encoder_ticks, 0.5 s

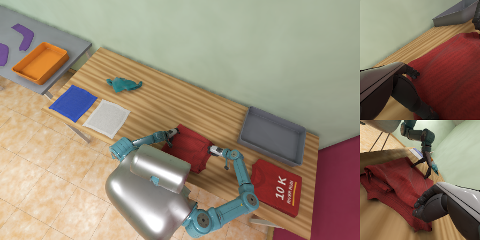R joints 73 34 -90 76 121 -51 -75, 487 -94 47, -2 15 -99, -9 98 15, 3, tips 15 38 124, 21 56 125, 4 56 125. L joints -1 25 -22 128 4 -73 49, 396 175 24, 6 -24 -97, -98 -18 -1, 96, tips 15 12 123, 21 -106 124, 4 -106 125. Torso joints 320. Base. Camera 8 -89 1296, 37 24 -90, 66 -74 8
2881,2440,1026,2910,3419,1470,1196,3,15,38,124,21,56,125,4,56,125,2033,2338,1799,3509,2090,1213,2602,96,15,12,123,21,-106,124,4,-106,125,320,0,0,2048

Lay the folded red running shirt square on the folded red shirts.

2905,2464,1027,2952,3408,1461,1232,3,15,38,125,21,56,125,4,56,125,2034,2337,1799,3507,2092,1213,2602,96,15,11,123,21,-106,124,4,-106,125,320,0,0,2048
